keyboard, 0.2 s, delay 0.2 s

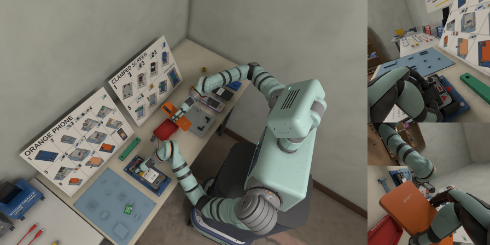R 35 958 620, -52 84 -13, -45 -41 -79, 69, tips 13 -1 104, 17 80 105, 3 81 106. L -138 1078 410, -44 85 30, 56 0 83, 19, tips 13 -17 91, 14 -60 91, 5 -37 62. Base. Camera 1105, 6 85 52, 100 -7 0

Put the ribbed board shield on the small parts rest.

R> x15 L> x5 thumb -1 -3 1 index 0 5 1
